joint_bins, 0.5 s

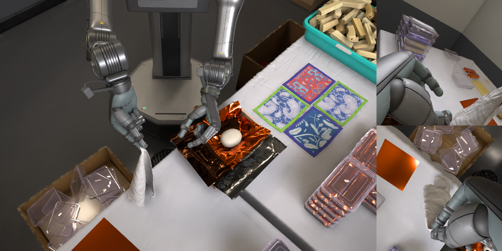R joints 80 8 57 22 -107 155, 891 -52 1063, 65 58 -49, -24 -46 -86, 0, tips 15 47 149, 20 60 149, 7 54 74, -12 51 67, -26 50 60. L joints 38 -1 105 2 -70 77, 804 82 948, 57 -71 -41, -78 -62 1, 16, tips 18 -32 148, 18 -79 149, 7 -52 89, -12 -48 79, -25 -46 71. Torso joints 596. Camera 1337 61 1842, -55 2 -84, 1 100 2

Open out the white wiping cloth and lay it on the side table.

128 128 129 128 128 129 0 128 128 128 128 128 128 128 128 128 128 128 128 128 128 128 128 128 127 129 128 128 35 128 128 128 128 128 128 128 128 128 128 128 128 128 128 128 128
